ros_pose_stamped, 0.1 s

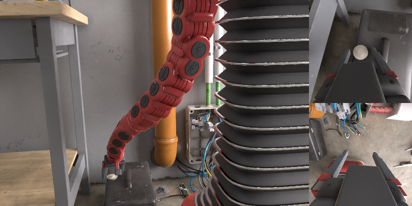R 562 -138 494, 0 0 -100, 0 -100 0, 80. L 488 463 198, 56 15 -82, 26 -97 0, 66. Camera -775 383 789, 97 -9 -21, -10 -99 -3
right_pose: {position: {x: 0.5623, y: -0.1376, z: 0.4941}, orientation: {x: 1.000, y: -0.001, z: -0.001, w: 0.001}}
right_gripper: {position: 0.0800}
left_pose: {position: {x: 0.4876, y: 0.4631, z: 0.1985}, orientation: {x: -0.945, y: -0.124, z: -0.300, w: 0.042}}
left_gripper: {position: 0.0660}

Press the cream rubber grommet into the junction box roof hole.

right_pose: {position: {x: 0.5623, y: -0.1376, z: 0.4941}, orientation: {x: 1.000, y: -0.001, z: -0.001, w: 0.000}}
left_pose: {position: {x: 0.4872, y: 0.4629, z: 0.1975}, orientation: {x: -0.945, y: -0.124, z: -0.300, w: 0.042}}
left_gripper: {position: 0.0320}
